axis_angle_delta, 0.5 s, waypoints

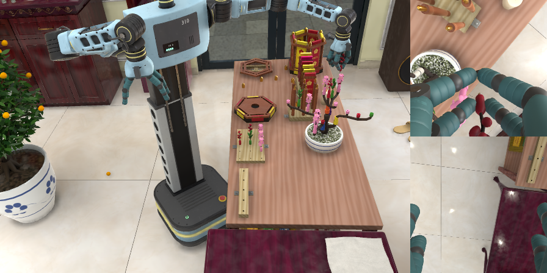R 455 -285 570, 0 0 -100, 47 88 0, 112, tips 19 -66 131, 19 66 131, -19 66 131, -19 -66 131. L 399 638 315, -1 -2 -100, 0 100 -2, 0, tips 18 6 129, 19 -10 129, -19 -9 131, -19 13 131. Base. Camera 1416 -566 1197, -69 34 -64, 51 86 -9

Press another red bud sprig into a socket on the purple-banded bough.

right position: 0.0 0.0 0.0; rotation: 0.78 0.63 -0.08 0.1; ring: 0.0 0.0 0.0
left position: 0.0 0.9 -3.7; rotation: 0.42 -0.09 -0.90 1.8; thumb: 0.0 -0.9 -0.4; index: 0.0 1.2 -0.6; middle: 0.0 1.8 -0.9; ring: 0.0 -1.8 -0.8
base: 0.0 0.0 0.0
